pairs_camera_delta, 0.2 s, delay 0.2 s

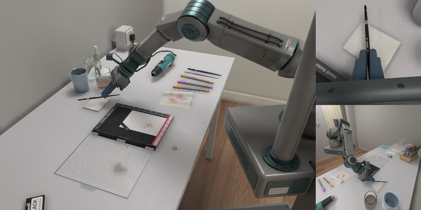R -222 -45 1161, -66 69 28, -23 -55 81, 4. Camera 1428, 0 -82 -57

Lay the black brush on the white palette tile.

position x=-10 y=+12 z=+14 rotation rx=+0.3 ry=+0.7 rz=+0.7 grip=-4
